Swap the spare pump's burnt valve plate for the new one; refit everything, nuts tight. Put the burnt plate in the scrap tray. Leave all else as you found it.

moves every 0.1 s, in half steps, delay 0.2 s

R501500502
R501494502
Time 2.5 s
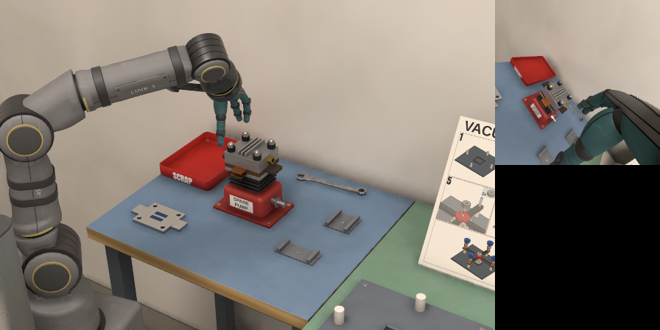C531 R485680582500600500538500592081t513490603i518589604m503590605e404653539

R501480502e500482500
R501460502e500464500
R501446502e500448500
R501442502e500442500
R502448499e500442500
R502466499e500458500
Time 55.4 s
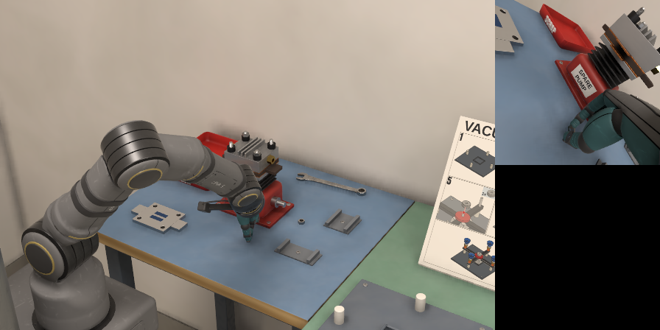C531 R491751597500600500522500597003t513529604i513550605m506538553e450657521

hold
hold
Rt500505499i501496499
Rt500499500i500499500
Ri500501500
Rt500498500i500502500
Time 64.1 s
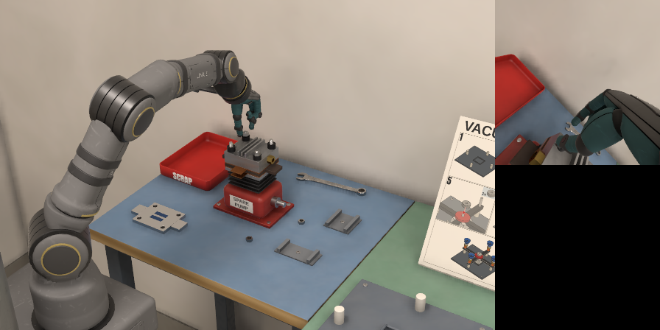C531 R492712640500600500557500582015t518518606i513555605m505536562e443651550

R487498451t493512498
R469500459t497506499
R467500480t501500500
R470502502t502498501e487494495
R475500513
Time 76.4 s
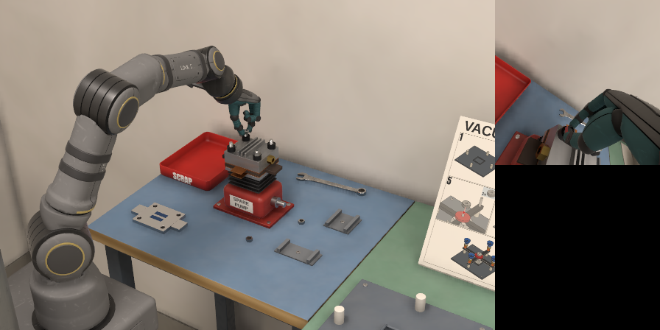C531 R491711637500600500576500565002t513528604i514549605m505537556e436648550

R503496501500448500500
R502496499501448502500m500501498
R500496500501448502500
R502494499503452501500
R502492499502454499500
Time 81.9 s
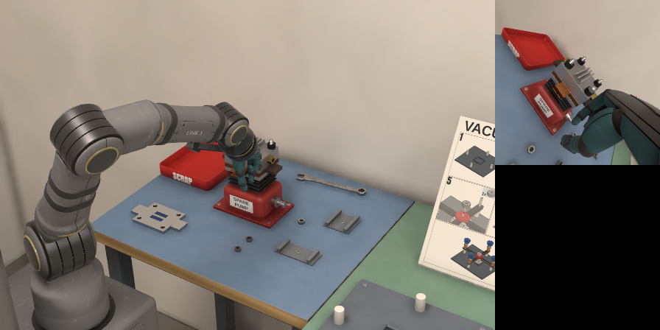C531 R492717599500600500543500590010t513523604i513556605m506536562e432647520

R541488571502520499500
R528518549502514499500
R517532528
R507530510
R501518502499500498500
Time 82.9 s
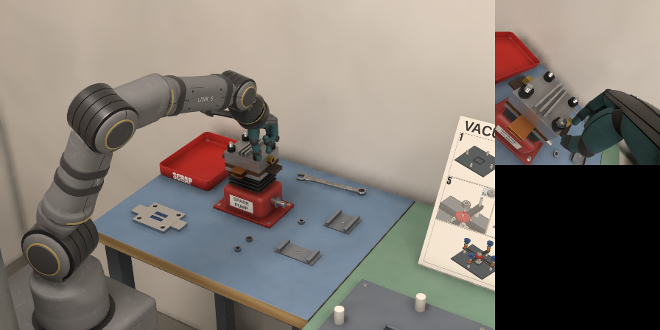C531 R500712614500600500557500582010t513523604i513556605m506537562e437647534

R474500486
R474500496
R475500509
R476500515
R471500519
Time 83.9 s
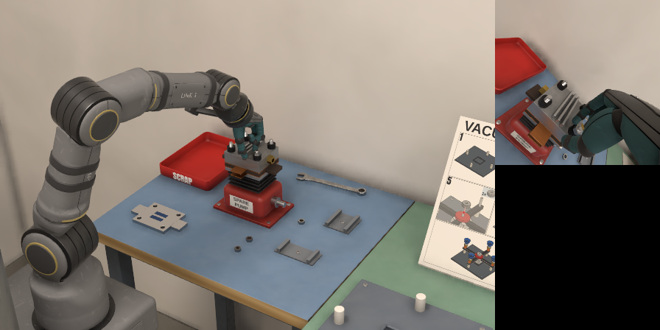C531 R492712617500600500557500582011t513523604i513557606m506537562e431644535

R530502499i499501500
R529500487i499502500
R529500482t495501500
R529500476t492502500
R512500457t490502500
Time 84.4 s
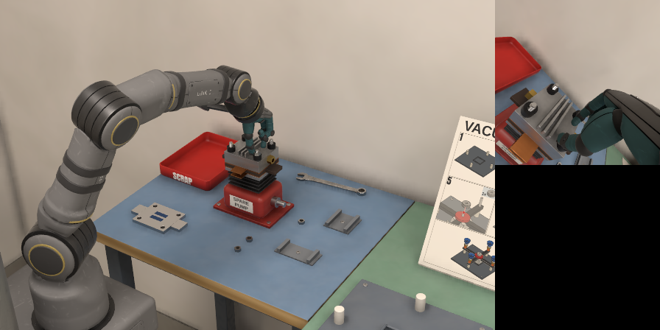C531 R498712620500600500557500582012t520522604i513555605m506537562e438647537

R492500444e462484469
R475500459t489508498
R468502482t498502499
R470502502t501500500
R473502514
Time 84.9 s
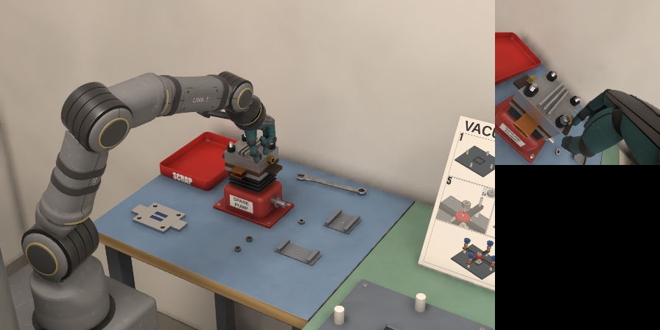C531 R497712612500600500557500582010t510524604i513556605m506537562e435646533

R472500517
R473500523t501500500i501495499
R493500538t501500500i502491499
R518500549i502489499
R533500540i501494499
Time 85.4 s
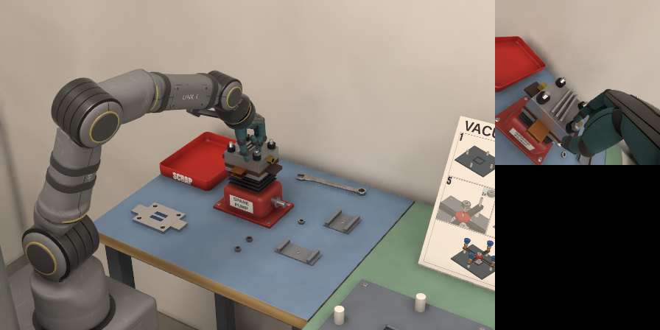C531 R493712615500600500557500582013t512523604i512561606m506537562e431644534

R535502519i499500500
R530502498i499502500
R529500487
R530500484t496504499i500502500
R528500479t494506499
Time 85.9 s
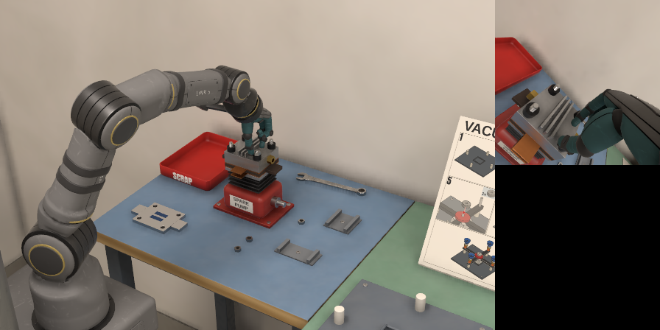C531 R497712620500600500557500582014t517519605i513554605m506537562e438647537

R510498463t492509498
R485498452t493511498
R469500461t499505499
R467502480t502500500
R472502502t502498501
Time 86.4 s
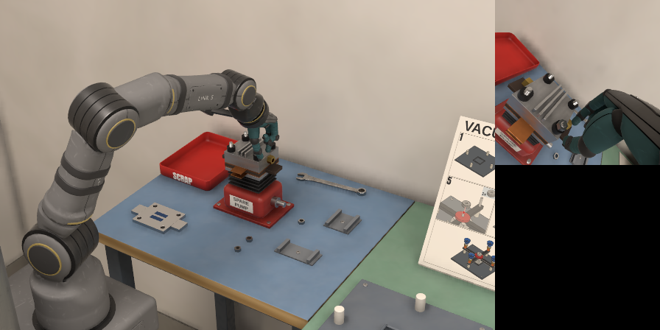C531 R499712614500600500557500582009t510525604i513556605m506537562e437647534

R475502513t502498501
R471500519i501498500
R473500523i501494500
R493498538i502491499
R518498549i502490499
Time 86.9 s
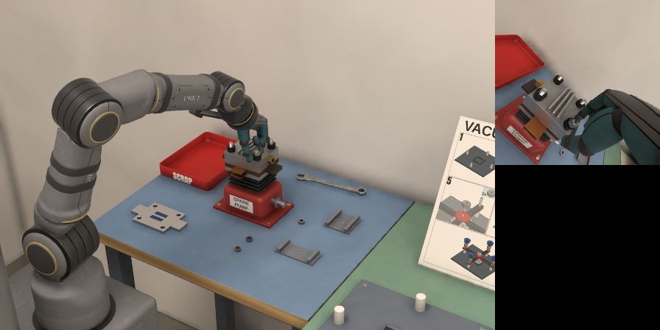C531 R494712614500600500558500582014t513523605i511563606m506537562e431645534

R533500540i501493499
R533502520i499500500
R530502498i499502500
R527500488
R531500482t496502499i500502500
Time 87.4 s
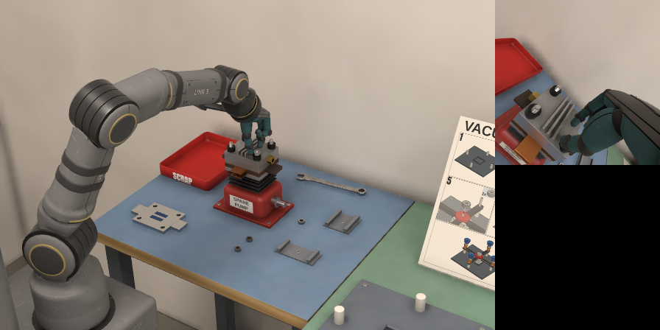C531 R496712621500600500557500582011t515522605i513553605m506537562e437647537

R529500476t493502499
R512498459t490503499e488494474
R491498447
R473500460t492508498
R465502481t499502500
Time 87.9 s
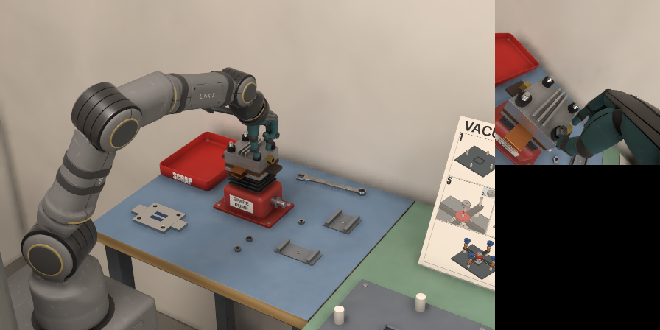C531 R500712616500600500557500582013t514520605i513556605m506537562e439647536

R470502502t502500500
R473502514
R472500517
R475500522i501494499
R493498538i502490499
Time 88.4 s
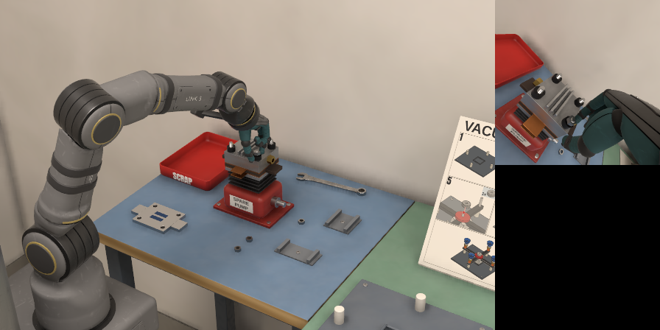C531 R495712613500600500558500582013t512524604i512562606m506537562e432645533

R518498549i501490499
R533500540i501494499
R535502519i500501500
R530502498
R529500487
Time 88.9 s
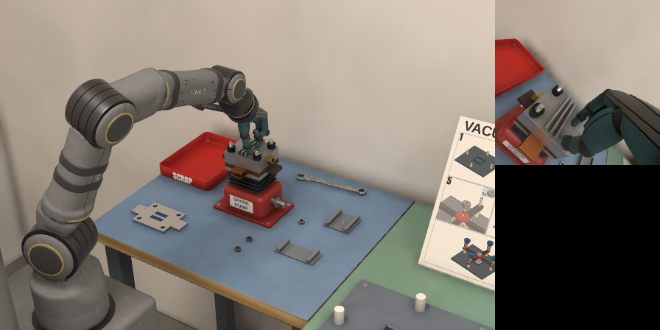C531 R495712620500600500557500582009t513523604i513553605m506537562e436646537

R529500482t496501500
R531500477t493501500
R521500469
R512500464
R499500474t489509498
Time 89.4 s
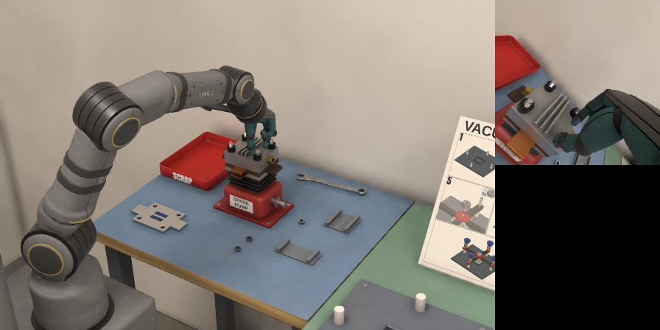C531 R499712618500600500557500582017t522517605i513555605m506537562e439648536

R495500485t498503499
Rt501501500
hold
hold
R500500500
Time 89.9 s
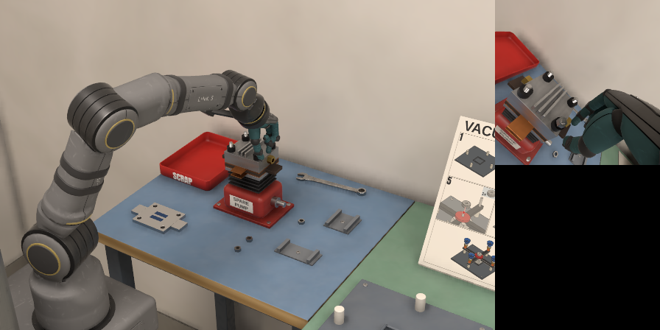C531 R500712614500600500557500582010t512524604i513555605m506537562e437647534

hold
hold
R498498501
hold
hold
R500500500
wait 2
R491500489
R481500482
R474500486
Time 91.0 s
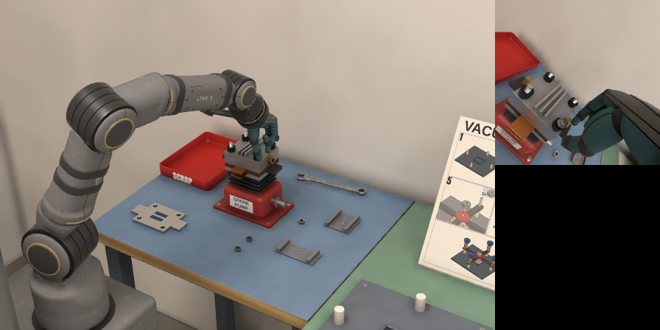C531 R499712614500600500557500582010t512523604i513555605m506537562e437647534

R475500498
R475500509
R474500516
R470500520
R468500527
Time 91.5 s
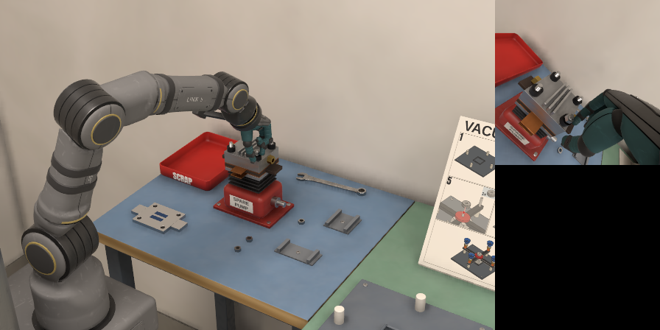C531 R496712612500600500558500582011t512523604i512557605m506537562e432645534

R491498539i502491499
R518498549i502490499
R534500542i500495499
R535504519i499500500
R530502498i499502500
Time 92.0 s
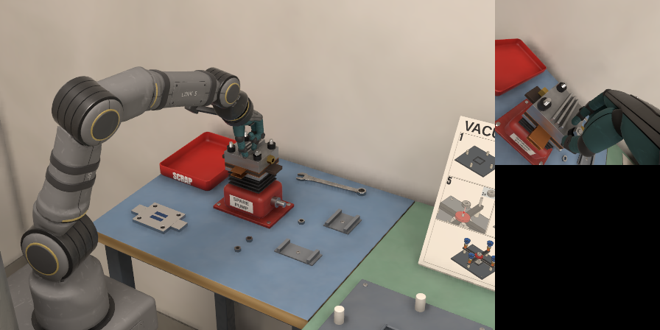C531 R493711618500600500557500582010t512523604i513555605m506537562e433645536

R528500485
R529500482
R529500476
R511500460t491502499e488496474
R491500447t490505499
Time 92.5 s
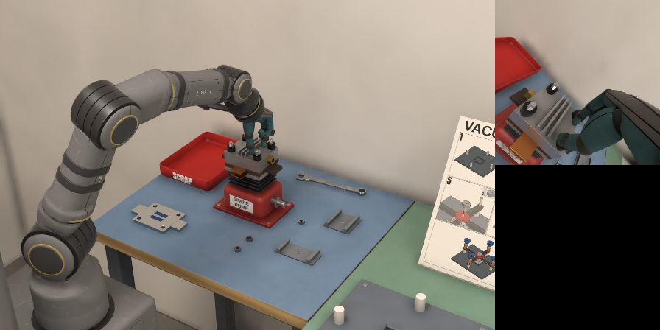C531 R498712620500600500557500582012t520521605i513555605m506537562e438647537

R473500460t491507498
R468500482t499502500
R470500502t501500500
R475500513
R472500517t502499500
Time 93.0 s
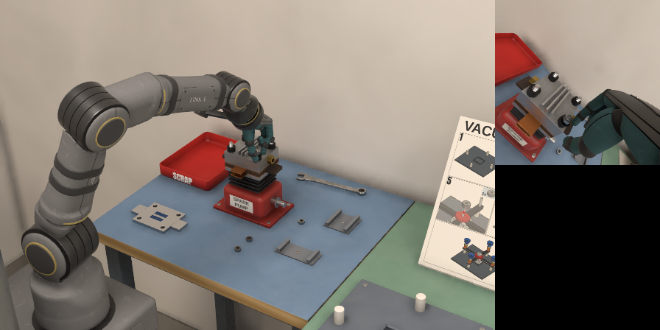C531 R496712612500600500557500582010t510524604i512556605m506537562e433645533

R473500523t501500500i501494499
R491498539i502491499
R518498549i502489499
R533500540i501494499
R535504519i499500500
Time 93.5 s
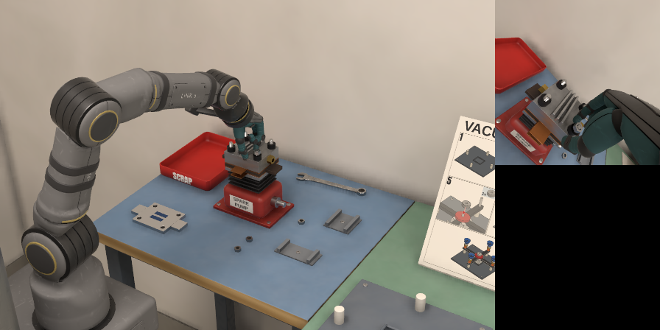C531 R492712616500600500557500582012t512523604i512558605m506537562e431645535

R530502498
R527500488i499503500
R529500482i500502500
R530500478t493503499
R512500459
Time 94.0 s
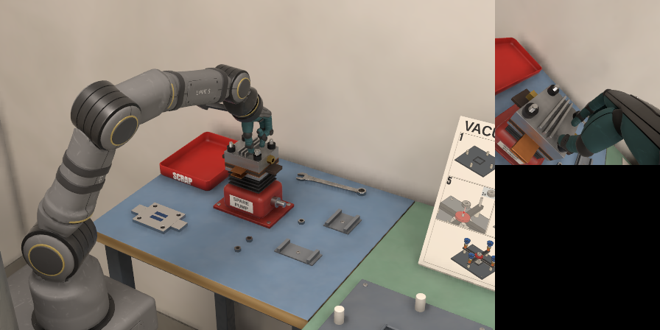C531 R497711620500600500557500582012t518521605i513554605m506537562e438647537

R489498450t490509499
R471500460
R467500480t500501500
R470502502t502499500
R473502514
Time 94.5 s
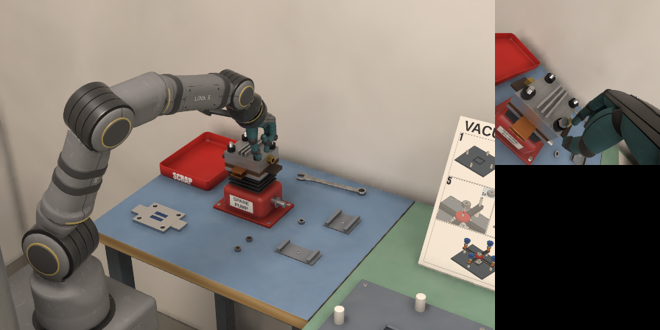C531 R498711613500600500557500582010t510524604i513556605m506537562e434646533

R471500518t502499500i501497500
R474500520i501493499
R494498536i502490499
R520498548i501489498
R534500542i501494499
